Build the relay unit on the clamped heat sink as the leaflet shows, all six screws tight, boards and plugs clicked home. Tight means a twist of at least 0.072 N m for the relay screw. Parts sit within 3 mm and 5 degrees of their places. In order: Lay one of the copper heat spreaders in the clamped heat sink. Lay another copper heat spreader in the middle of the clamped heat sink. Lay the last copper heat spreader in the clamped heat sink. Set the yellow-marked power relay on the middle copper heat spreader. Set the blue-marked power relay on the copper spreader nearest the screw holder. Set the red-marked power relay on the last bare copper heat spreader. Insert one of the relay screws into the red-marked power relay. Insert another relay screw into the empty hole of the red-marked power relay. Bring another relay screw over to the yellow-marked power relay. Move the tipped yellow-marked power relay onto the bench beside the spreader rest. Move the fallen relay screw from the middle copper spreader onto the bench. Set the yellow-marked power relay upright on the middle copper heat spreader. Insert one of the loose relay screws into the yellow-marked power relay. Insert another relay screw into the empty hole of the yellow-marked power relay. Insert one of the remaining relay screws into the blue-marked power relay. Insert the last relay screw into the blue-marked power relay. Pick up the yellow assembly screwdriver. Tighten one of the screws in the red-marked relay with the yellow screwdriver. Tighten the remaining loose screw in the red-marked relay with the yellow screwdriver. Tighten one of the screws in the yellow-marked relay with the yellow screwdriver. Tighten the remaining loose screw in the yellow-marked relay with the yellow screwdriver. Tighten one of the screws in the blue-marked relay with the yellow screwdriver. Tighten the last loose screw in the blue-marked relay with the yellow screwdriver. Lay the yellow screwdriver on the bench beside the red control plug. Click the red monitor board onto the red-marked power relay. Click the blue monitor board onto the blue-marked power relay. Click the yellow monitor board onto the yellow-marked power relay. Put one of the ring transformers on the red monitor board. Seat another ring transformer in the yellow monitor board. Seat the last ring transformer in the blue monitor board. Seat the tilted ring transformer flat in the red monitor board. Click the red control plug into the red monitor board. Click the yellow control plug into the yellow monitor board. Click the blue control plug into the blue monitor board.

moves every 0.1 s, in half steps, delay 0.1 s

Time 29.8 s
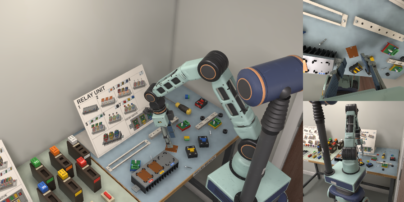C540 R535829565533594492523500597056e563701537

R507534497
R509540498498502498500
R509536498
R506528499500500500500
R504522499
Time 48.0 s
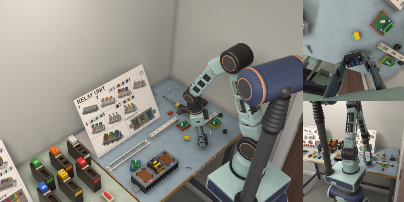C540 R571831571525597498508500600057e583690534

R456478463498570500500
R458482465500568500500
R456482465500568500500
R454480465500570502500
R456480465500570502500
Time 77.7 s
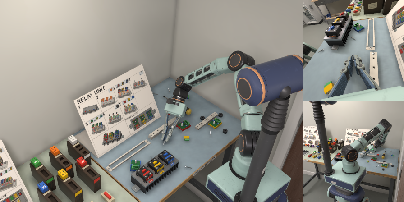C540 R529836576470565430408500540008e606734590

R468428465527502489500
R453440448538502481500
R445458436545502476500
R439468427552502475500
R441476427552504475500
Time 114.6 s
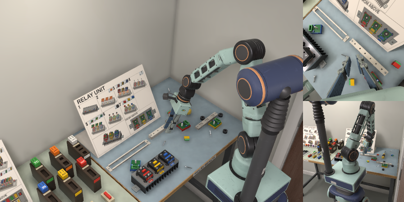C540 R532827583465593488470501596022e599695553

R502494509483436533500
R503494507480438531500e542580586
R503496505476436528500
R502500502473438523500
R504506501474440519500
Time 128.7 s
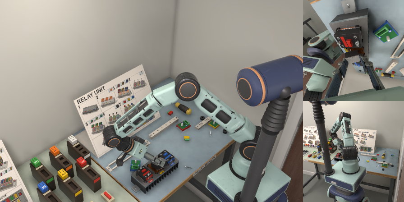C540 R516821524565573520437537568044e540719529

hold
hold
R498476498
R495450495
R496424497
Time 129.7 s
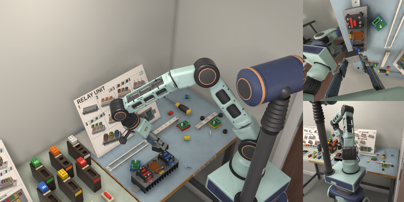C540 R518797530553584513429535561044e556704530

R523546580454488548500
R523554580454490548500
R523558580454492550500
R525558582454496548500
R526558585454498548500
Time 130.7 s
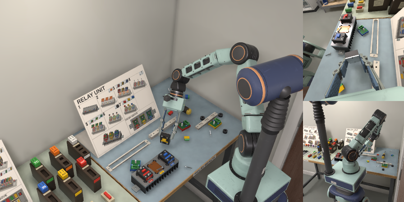C540 R530826571477575438407502537044e603714577

R502524511
R502508502500500500500
hold
hold
hold
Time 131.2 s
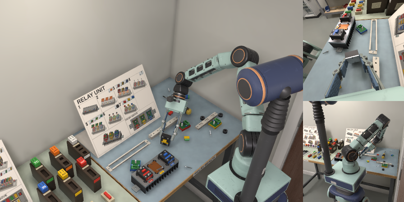C540 R531830573473571435407500538044e606723584

R500510500500500498500
R500518500
R498518500
R500514500
R500508498502500498500
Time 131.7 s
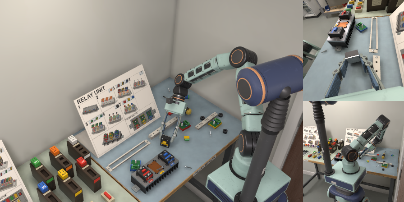C540 R531833573474571435407501538044e605725585

hold
hold
R500506500500500500516
hold
hold
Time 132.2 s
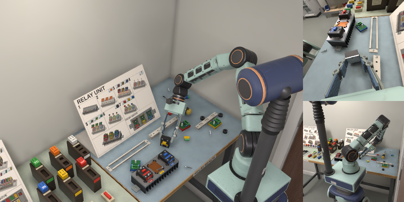C540 R531834573474572435407501538048e605725585

hold
hold
hold
R502496500
R502474500
R500448500
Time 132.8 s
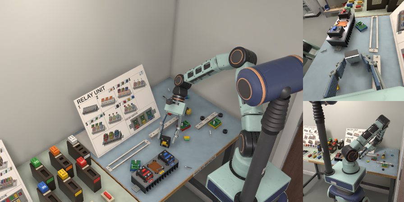C540 R531834573474572435407501538060e605725585

R498440500
R498446500
R500468500
hold
hold
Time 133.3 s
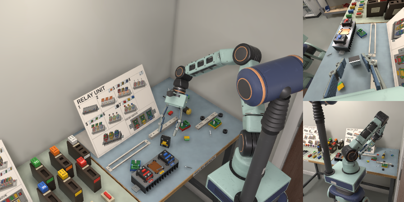C540 R531821573475572436407501538060e607717580

hold
R497480493504504499460
R493460482511508494460
R486456455527516485460
R478468433543524478500
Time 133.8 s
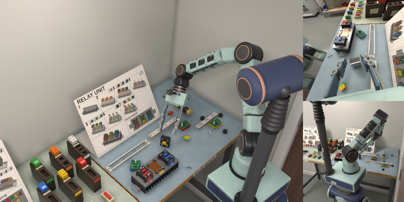C540 R530817571474575439409501540048e607712575

R475484420548530471500
R477496418547532468500
R476500422543530466500
R480500427539528465500
R480500427537528464500
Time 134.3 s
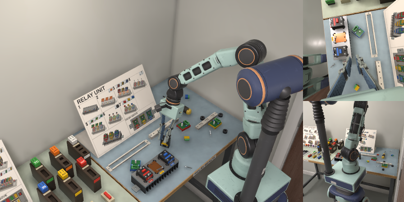C540 R524813551486597481422501563018e595689538

R480500427534528464500
R478500424534530460500
R476502422533530455500
R476506416533532454500
R478514416530530453500
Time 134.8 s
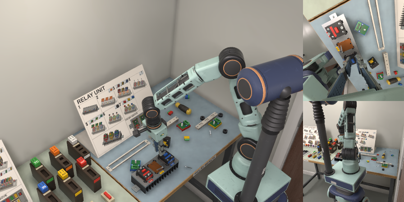C540 R519813531521597514442501582018e573692528

R483524429524526458500
R492534458513516474500
R498532479504508489500
R501516494
hold
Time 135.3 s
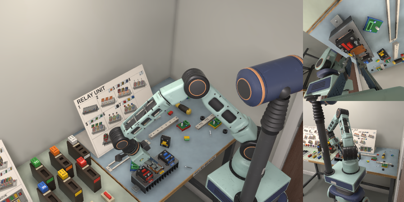C540 R515819517552582524459499591018e546711522

hold
R500500500500500500500
hold
hold
R510506510498494500500
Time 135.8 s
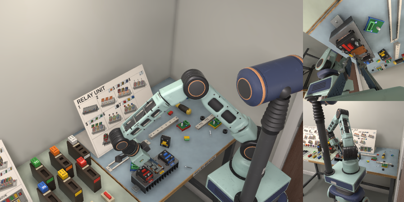C540 R515820516552582524459500591018e546711522

R519512518498486500500
R517518516500486500500
R511522508500492500500
R505522505
R501518504500498500500
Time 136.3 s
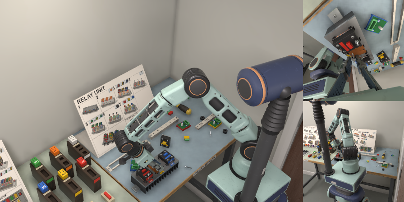C540 R519823519550582527452500588018e547710523

R502510500
hold
hold
R500508500500500500491
R500506500500502500491
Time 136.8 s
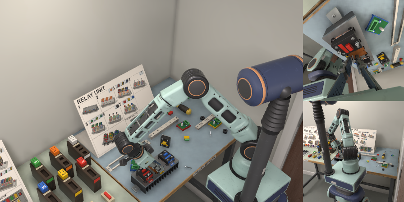C540 R519825520550582528451500587018e546711523

R500506500498502500491
R502506500498500500488
hold
hold
hold
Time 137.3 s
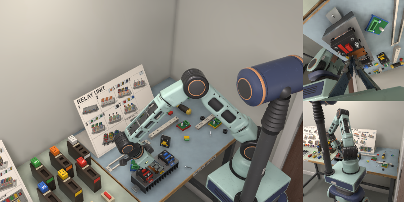C540 R519825520550582528451500587003e546711523

hold
R500482498
R499460504500496498500
R491446527500482500500
R480454553500466500500
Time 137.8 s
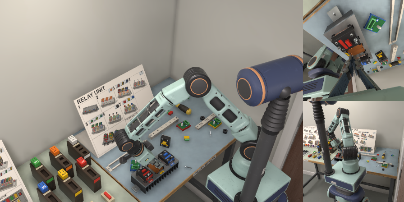C540 R518820521550582529449500586002e548709522

R471484574500454500500e515490515
R467516585502444498500e504500521
R468540583502444500500
R469554575500448502500
R476568563500458500500
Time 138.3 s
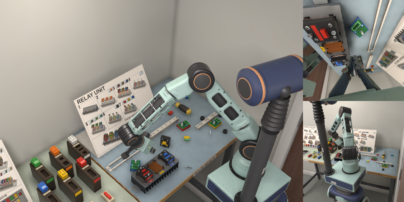C540 R510821541532582548417500555002e551707526

R481572545500468500500
R491564525502482502500
R497548507
R500536500
R500526500
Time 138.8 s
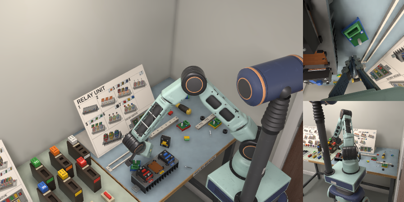C540 R507837549522581554407500538002e546713529

R502512500
hold
hold
R502504500498500500512
hold
hold
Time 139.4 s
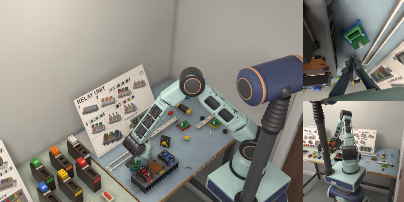C540 R507839549522582554407500538003e545714530

R500506500
hold
hold
hold
hold
R502500500
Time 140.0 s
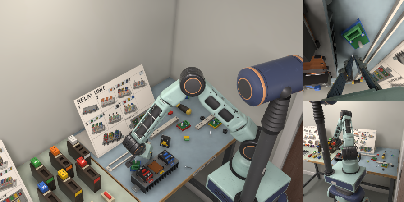C540 R507839549522582554407500538016e545714530

R502488500
R500476500
R500472498
R500480500
hold
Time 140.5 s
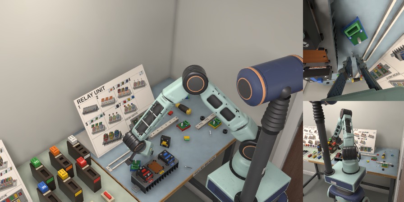C540 R507834549522582553407500538018e547712529

R500498500
hold
hold
R500482500
R500464500
R500458500
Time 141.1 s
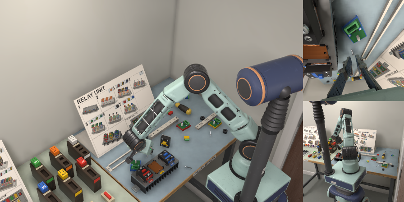C540 R507831549522582553407500538018e548710529

R500464500
R498478500
R500494500
hold
hold
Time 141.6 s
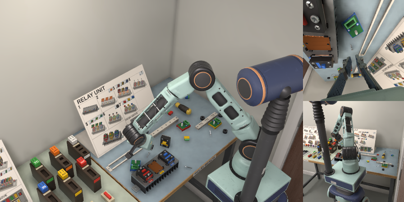C540 R507825549522582553407500538018e552706529

R508486502502500498539
R519470506507500497500
R541462510513500494500
R558466515518500493500
R565482521518500493500
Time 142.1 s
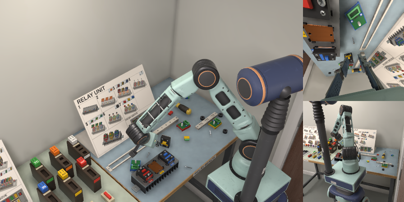C540 R513819551524577559407500538043e555703527

R560500526516500493500
R538516524
R517524518
R508518512
hold
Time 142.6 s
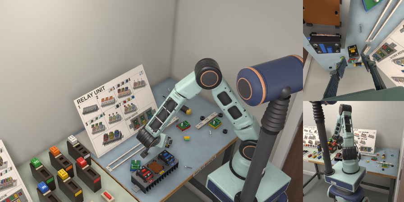C540 R524821557526571565407500538057e557701525

hold
hold
hold
R502518511502502498500
R504538521
R507550528
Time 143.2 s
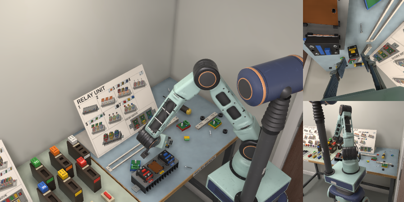C540 R525824558528570566408500539057e556703526

R509546526
R510538522e484522521
R507528516
R504516509
hold
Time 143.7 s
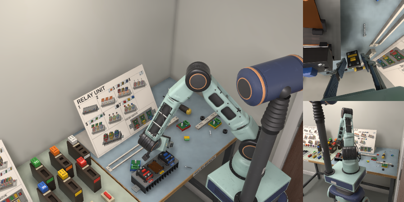C540 R527834564528570566408500539057e550709531

R500500500
hold
R500500500500502500478
hold
R500500500500500500500
hold
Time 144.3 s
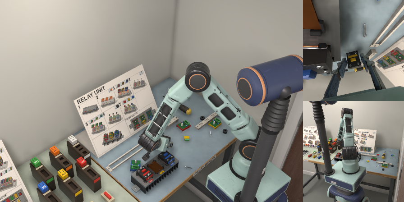C540 R527834564528570565408500539047e550710531

hold
hold
hold
hold
R490478498495496503500
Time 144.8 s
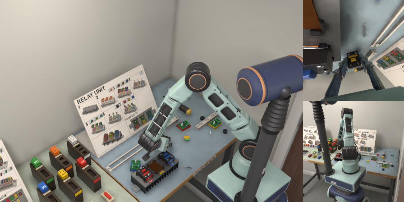C540 R527834564528570565408500539044e550709531

R476460497487490506500
R451460490470478508500
R423470487455466512500
R407474486445460512500
R405478484443458511500
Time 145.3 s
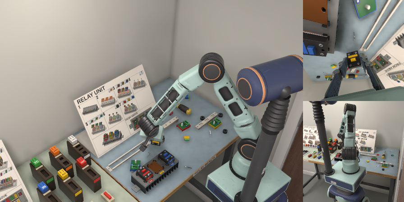C540 R514826562511587549402502520044e562701534

R416480480444458507500
R430480474442458503500
R452480464442458497500
R476482455442458493500
R505480442443458489500
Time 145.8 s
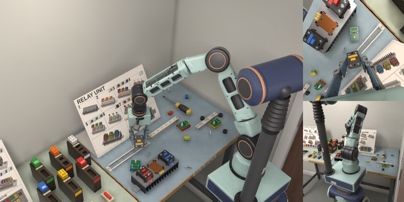C540 R496820554502600499402501480044e571705553

R529480432444458483500
R545480423447458478500
R556482421448458474500
R560488420451458470500e461576533
R557500426457460469500
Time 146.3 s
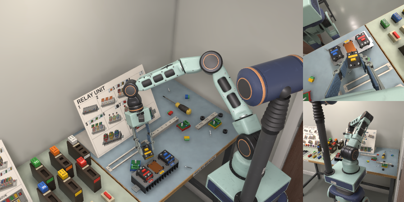C540 R507815535529586457417500444044e569721569

R538520450472474476500
R521532474487486485500
R510524492495494495500
R503510496
hold
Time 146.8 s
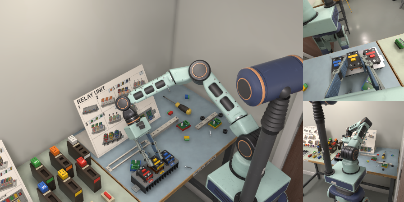C540 R514819526549571450429500430044e560735572

hold
hold
R500508500
R500516500
R500518500
R500516502
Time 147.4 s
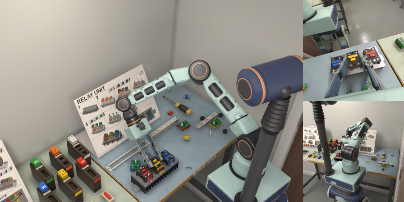C540 R514821526549572450429500430044e559736573

hold
hold
R498504500500500500510
R498504502500500500508
hold
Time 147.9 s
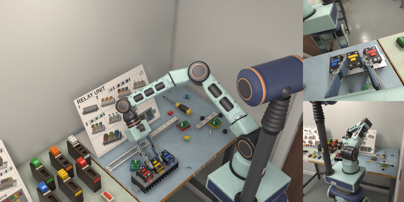C540 R514823526549571450429500430046e559737573

R502500500
hold
hold
R500496500
R500476500
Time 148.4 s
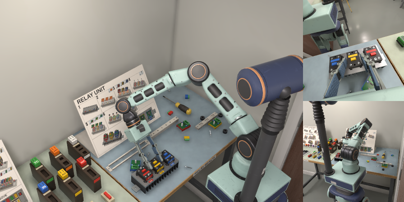C540 R514824526549571450429500430052e559737573

R502456502500504500500
R509448518500518500500
R517450538498536500500
R527460558498552500500
R532472567498562498500
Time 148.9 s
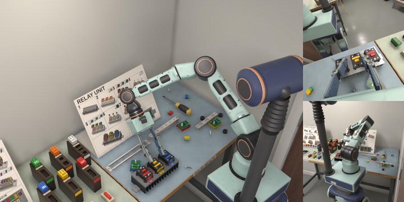C540 R516813530542572444420500440052e567730575

R532480567498562498500
R530484565498558500500
R524486554498548500500
R517492538498534500500
R508496520498518500500
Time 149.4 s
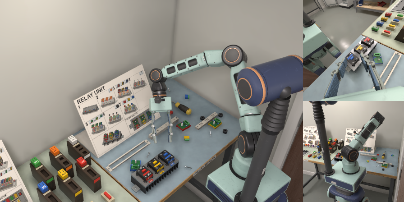C540 R524808547507570429401500490052e596719580

hold
hold
hold
B499500500
B492497500
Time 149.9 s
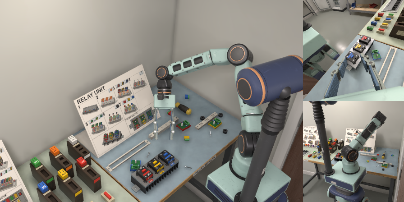C540 R525807550501570428400500498052e600718580

B480491500
B466484500
B455479500
B449477500
B450478500
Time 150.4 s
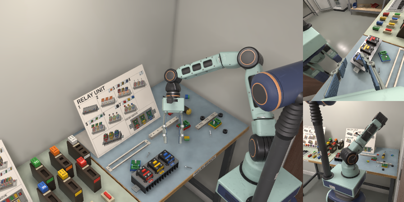C540 R537807543502570428400500498052e612719573

B454480500
B464484500
B477490500
hold
R496504501500500498500
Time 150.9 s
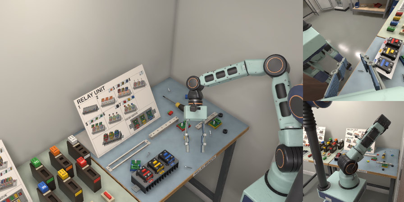C540 R559807531501570429400499498052e633718562

R498502502
hold
hold
hold
R496502522508514500470
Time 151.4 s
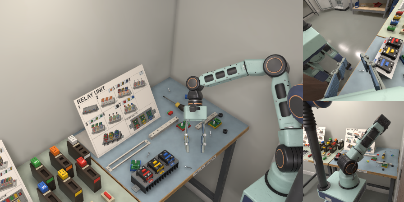C540 R558807532502570429400500498052e633718562

R493506548516532499500
R490508571523548496500
R488510585530558494500
R486510593533562488500
R488510595532564484500
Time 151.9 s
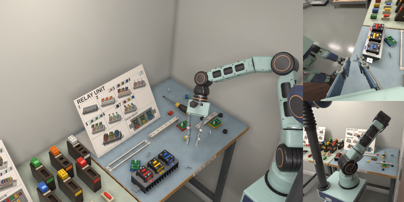C540 R556809546483581444405501530022e639710555

R486510595528564481500
R486512593527562479500
R488512593525560476500
R488510595521562474500
R488510595517564473500
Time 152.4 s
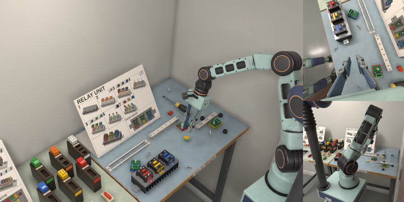C540 R552812571476595480438501578022e632701544

R488512595513566474500
R487514599508570481500
R487514599503570493500
R487512599503568507500
R485512597504566519500
